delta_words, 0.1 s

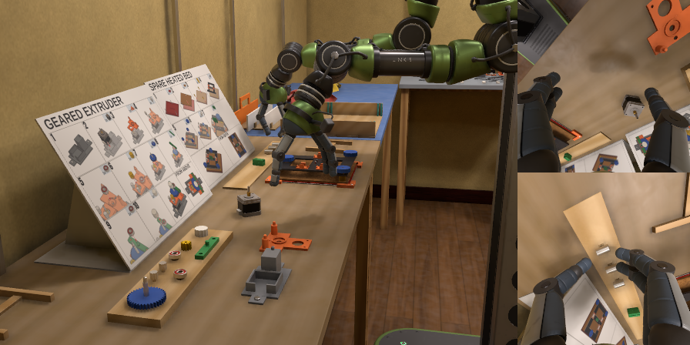R 41 386 1775, 4 100 -2, 83 -4 -55, 34, tips 0 -26 145, 12 25 147, -12 25 147. L 84 347 1173, 0 100 0, -87 0 -50, 122, tips 0 70 146, 12 -69 147, -12 -69 147. Base. Camera 444, -1 28 96, 100 2 0

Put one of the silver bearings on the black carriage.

R left 3 down 24 near 1 ccw 1 open 1t500500500i500500500m500500500 L right 0 close 1t500500500i500499500m500499500 B500500500
